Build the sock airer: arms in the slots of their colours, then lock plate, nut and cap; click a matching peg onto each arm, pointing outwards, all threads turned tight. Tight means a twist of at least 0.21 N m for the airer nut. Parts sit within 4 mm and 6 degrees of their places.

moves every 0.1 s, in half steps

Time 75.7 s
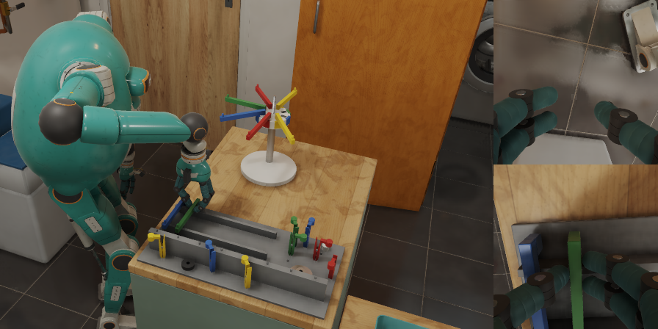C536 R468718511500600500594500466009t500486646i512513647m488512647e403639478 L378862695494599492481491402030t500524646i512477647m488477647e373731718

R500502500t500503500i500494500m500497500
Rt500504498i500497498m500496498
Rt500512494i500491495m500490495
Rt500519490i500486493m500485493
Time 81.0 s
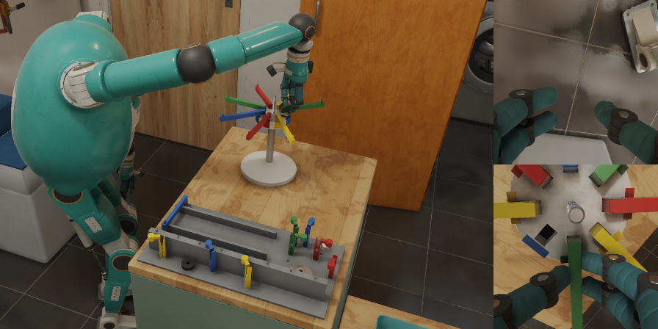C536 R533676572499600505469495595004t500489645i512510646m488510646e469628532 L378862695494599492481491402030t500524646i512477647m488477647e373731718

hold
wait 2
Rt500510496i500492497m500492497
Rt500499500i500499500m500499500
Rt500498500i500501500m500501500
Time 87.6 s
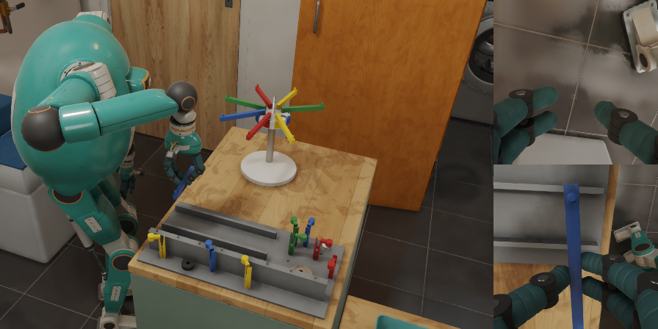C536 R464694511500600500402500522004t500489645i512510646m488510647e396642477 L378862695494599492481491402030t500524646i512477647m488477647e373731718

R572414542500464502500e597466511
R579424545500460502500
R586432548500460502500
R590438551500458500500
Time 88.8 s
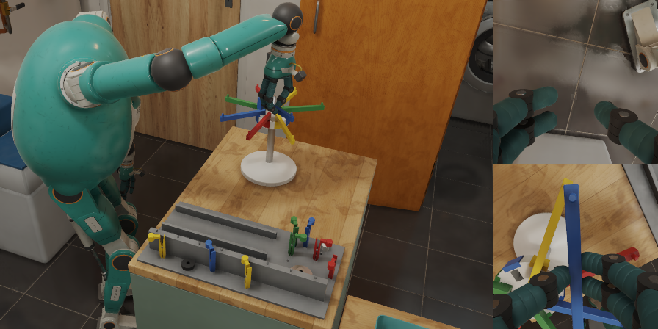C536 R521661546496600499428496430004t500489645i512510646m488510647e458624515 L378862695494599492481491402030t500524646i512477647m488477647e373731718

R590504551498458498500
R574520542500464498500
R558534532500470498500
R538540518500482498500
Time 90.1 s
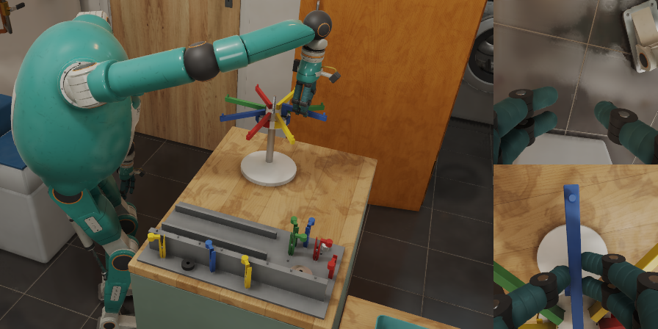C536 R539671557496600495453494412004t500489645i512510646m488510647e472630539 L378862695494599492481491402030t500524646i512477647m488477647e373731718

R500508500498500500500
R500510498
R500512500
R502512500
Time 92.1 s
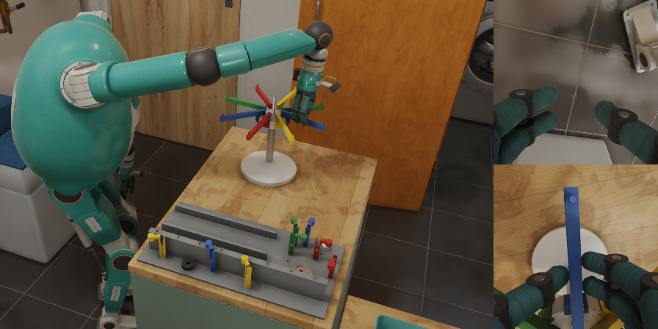C536 R540677557494600494454492412010t500486645i512513647m488513647e473633539 L378862695494599492481491402030t500524646i512477647m488477647e373731718

Rt500497500i500503500m500503500
hold
Rt500499500i500501500m500502500
Ri500501500m500502500
R500498500t500499500
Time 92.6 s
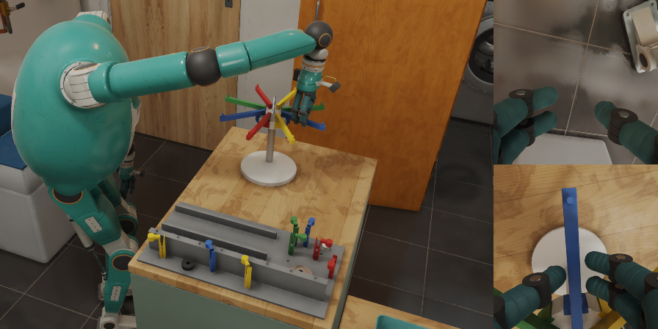C536 R540677557494600494454492412015t500483645i512516647m488516647e473633539 L378862695494599492481491402030t500524646i512477647m488477647e373731718

R500486500
R500472500500500498500
R494460501502500487500
R486454500502500475500
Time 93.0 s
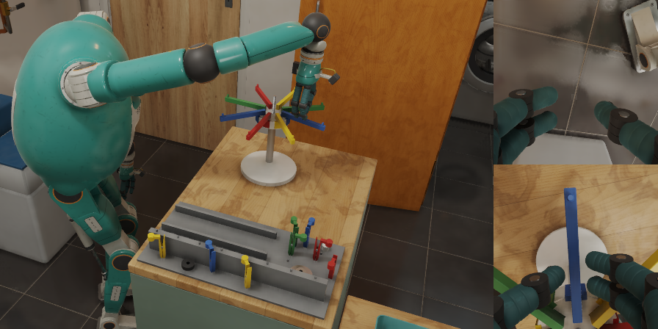C536 R539671557500600495453495412017t500482645i512516647m488517647e471630537 L378862695494599492481491402030t500524646i512477647m488477647e373731718

R481450497503500469500e449460416
R475458498504500479500
R466468502508500501500
R472482501509498517500
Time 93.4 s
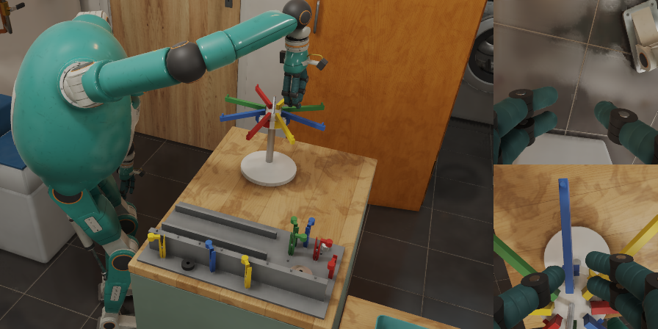C536 R533662557509600499453503412017t500482645i512516647m488517647e464624524 L378862695494599492481491402030t500524646i512477647m488477647e373731718

R486492500505498519500
R496500501501500516500
hold
hold
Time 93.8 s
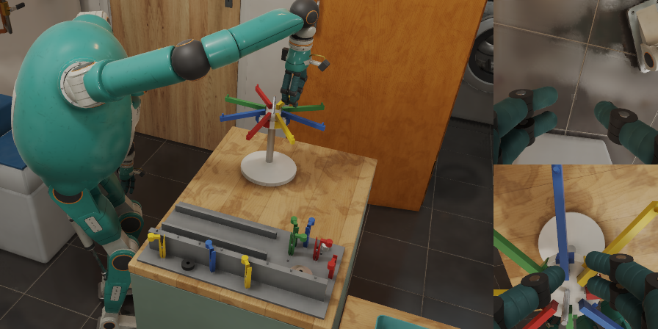C536 R532662557500600500453500412017t500482645i512516647m488517647e466624528 L378862695494599492481491402030t500524646i512477647m488477647e373731718

hold
hold
B501496500
R500500500 B503490500
B505483500
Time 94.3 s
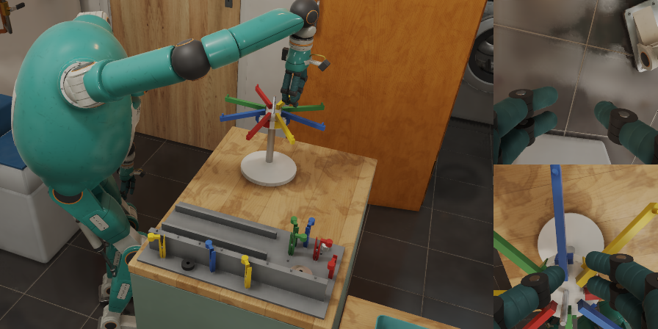C536 R532662556500600499453500412017t500482645i512516647m488517647e467624527 L379862694494599492481491402030t500524646i512477647m488477647e374731716

B506477500
B508472500
B509468500
B510466500
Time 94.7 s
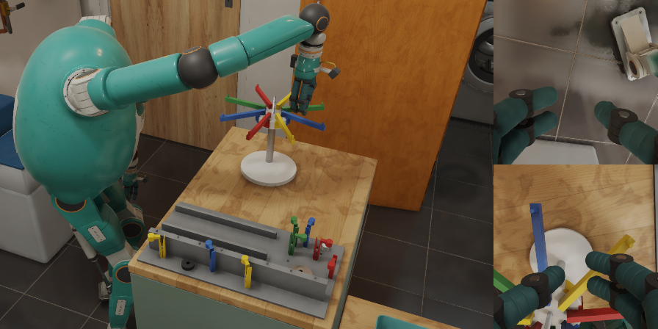C536 R538662545500600500453500412017t500482645i512516647m488517647e472624516 L384862683494599492481491402030t500524646i512477647m488477647e379731705

B510466501
B509467501
B508469500
B507473500
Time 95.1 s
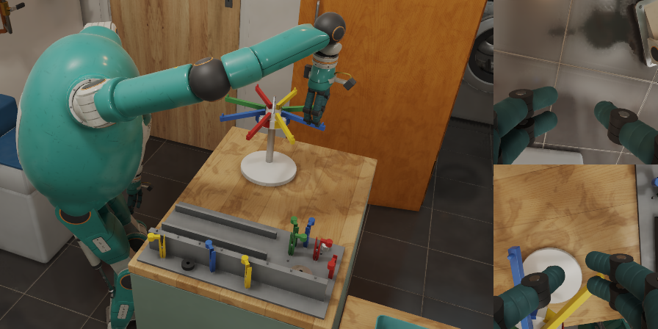C536 R545662531500600500453500412017t500482645i512516647m488517647e478624503 L390862670494599492481491402030t500524646i512477647m488477647e385731692

B506479500
B505485500
B503491500
hold
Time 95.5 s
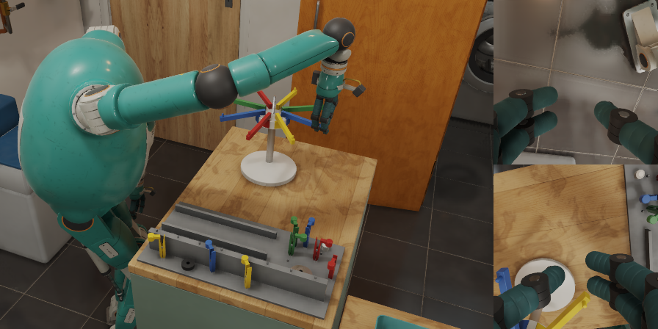C536 R548662525500600500453500412017t500482645i512516647m488517647e482624496 L394862663494599492481491402030t500524646i512477647m488477647e389731685

hold
hold
hold
hold
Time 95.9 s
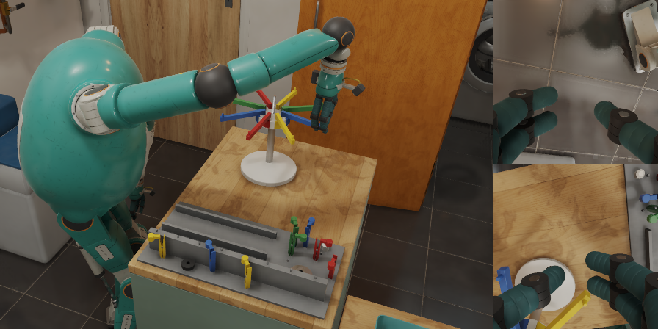C536 R548662525500600500453500412017t500482645i512516647m488517647e482624496 L394862663494599492481491402030t500524646i512477647m488477647e388731686

hold
hold
hold
R498508486500512500500
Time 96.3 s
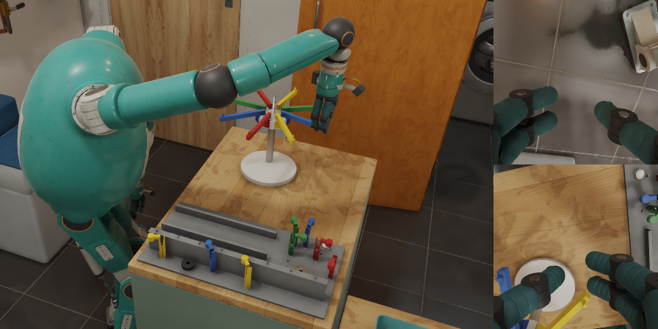C536 R548662525500600500453500412017t500482645i512516647m488517647e482624496 L394862663494599492481491402030t500524646i512477647m488477647e389731685

R494520468500526500500
R488536441500548502500
R482550418498568502500
R479558404498582502500
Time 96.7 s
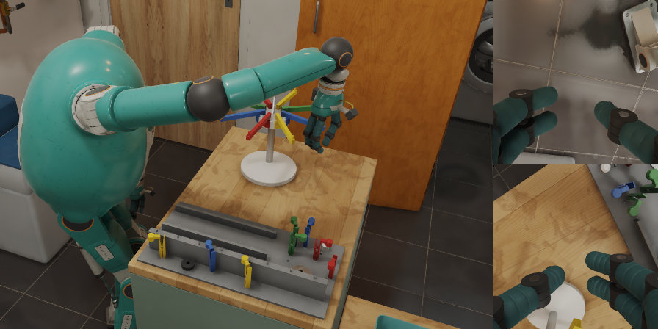C536 R545671511499600499422499438017t500482645i512516647m488517647e478627486 L394862663494599492481491402030t500524646i512477647m488477647e389731685

R479560400500586502500t500495501i500505500m500505500
R479562400500586502500t500493501i500507500m500506500
R478562398498588502500
R478562398498588502500t500497500
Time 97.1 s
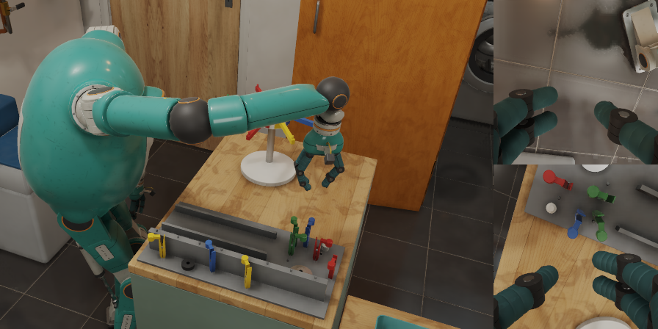C536 R541684489498600500400498498028t500476646i512522647m488522647e470632473 L394862663494599492481491402030t500524646i512477647m488477647e389731685

R479560400500586502500
R479560400500586502500m500501500e468516465
R481558404500584500500e475512472
R483550416500572500500
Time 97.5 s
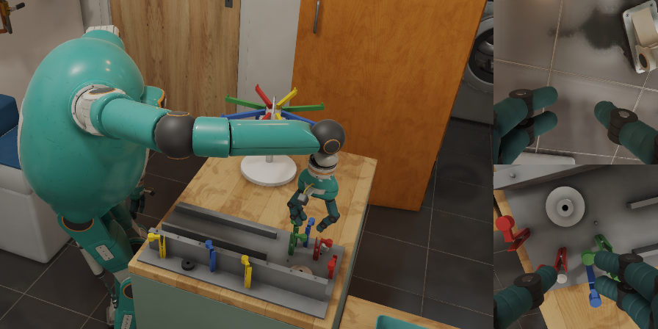C536 R537696468498600502417497556029t500476646i512523647m488523647e464636465 L394862663494599492481491402030t500524646i512477647m488477647e389731685

R486542431500558502500
R490528453500540500500
R495516472500524500500
R498508486498512500500
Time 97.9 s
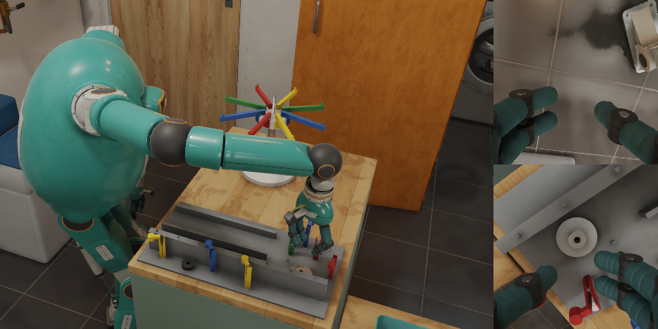C536 R536702459498600503435497576030t500476646i512523647m488523647e462638462 L394862663494599492481491402030t500524646i512477647m488477647e389731685

hold
R500500502
hold
R500502500
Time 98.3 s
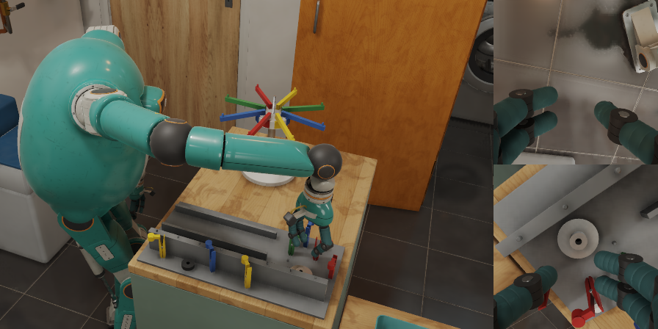C536 R536702459498600502436497577030t500476646i512523647m488523647e462638462 L394862663494599492481491402030t500524646i512477647m488477647e389731685

R498514500
R498530502
R498546502
R496556501
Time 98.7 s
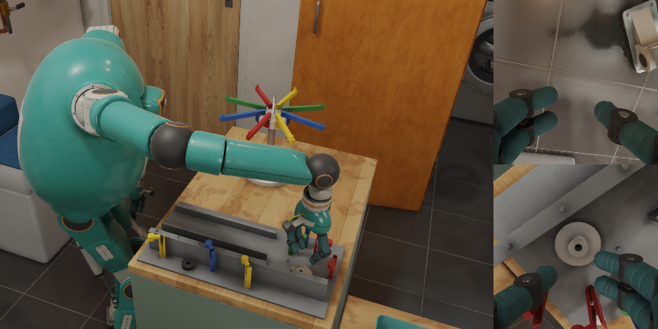C536 R535710459498600502436497577030t500476646i512523647m488523647e462640462 L394862663494599492481491402030t500524646i512477647m488477647e389731685

R496558501
R496554501
R498546500
R498534500t500505500i500495500m500496500
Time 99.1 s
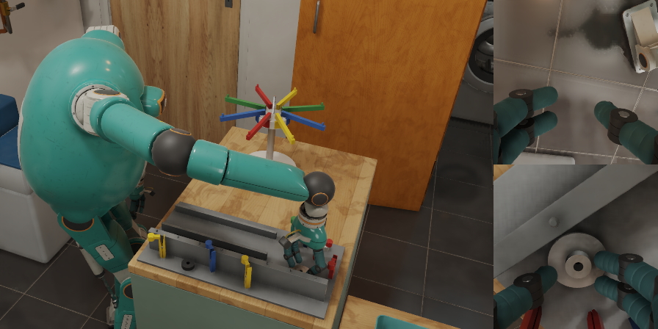C536 R535721459498600502436497576029t500476646i512523647m488523647e463644461 L394862663494599492481491402030t500524646i512477647m488477647e389731685

R500522502m500495500
R498514502t500505500i500495500m500495500
R500506500t500505500i500495500m500495500
Rt500505500i500495500m500495500
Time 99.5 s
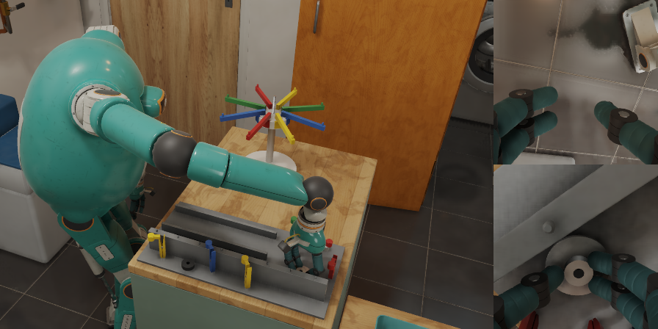C536 R534723459498600502436497576018t500482646i512517647m488518647e463645461 L394862663494599492481491402030t500524646i512477647m488477647e389731685

R500502500t500505500i500495500m500495500
Rt500503499i500497499m500497499
Rt500509496i500493497m500493497
Rt500514493i500489495m500489495
Rt500516493i500487495m500489495
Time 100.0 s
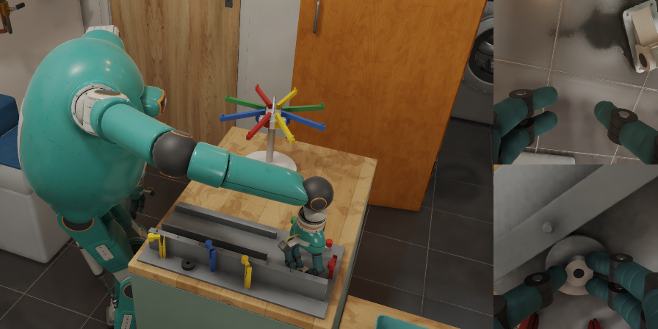C536 R534723459498600502436497576013t500485645i512516647m488515646e463645461 L394862663494599492481491402030t500524646i512477647m488477647e389731685

Ri500487495m500489496
R500498500
R500484500
R500462502
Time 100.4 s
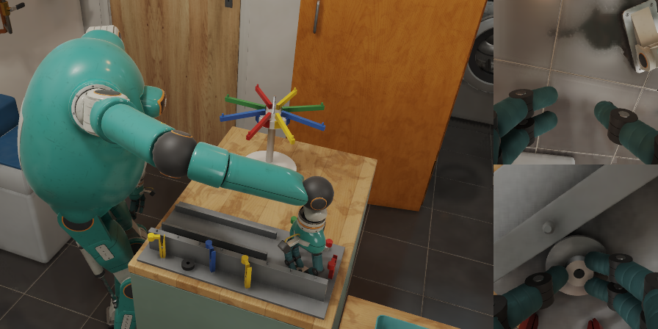C536 R534722459498600502436497576012t500485645i512515646m488514646e463644461 L394862663494599492481491402030t500524646i512477647m488477647e389731685

R499432506502498500500
R498406513502496500500
R497394531500492500500
R494396550500488500500e493460505
